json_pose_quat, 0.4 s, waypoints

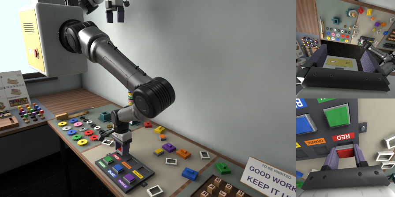R 147 -304 43, 0 0 -100, 0 100 0, 43. L 340 0 638, 0 0 -100, 0 -100 0, 94. Base. Camera -303 -949 583, 65 68 -34, 73 -69 2
{"right": {"position": [0.147, -0.304, 0.043], "rotation": [0.000, 0.000, -1.000, 0.001], "gripper": 0.043}, "left": {"position": [0.340, 0.000, 0.638], "rotation": [0.000, 1.000, 0.000, 0.000], "gripper": 0.094}, "base": [0.000, 0.000, 0.000]}

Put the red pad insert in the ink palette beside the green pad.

{"right": {"position": [0.147, -0.303, 0.027], "gripper": 0.054}}
